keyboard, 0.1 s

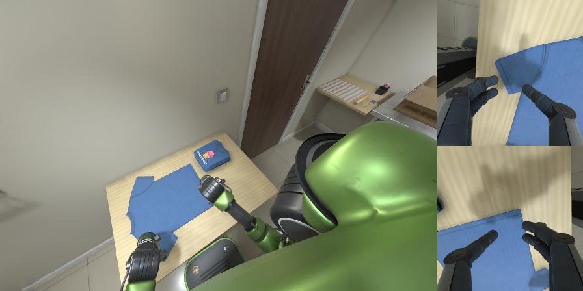R -51 771 283, 0 100 -1, 38 -1 -93, 40, tips 0 -29 145, 12 28 147, -12 28 147. L -263 781 50, 0 100 0, -63 0 78, 40, tips 0 29 146, 12 -28 147, -12 -28 147. Base. Camera 1737, 0 78 63, 100 0 0

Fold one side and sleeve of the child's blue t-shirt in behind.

R> s1 L> s1 B -1 1 0.0
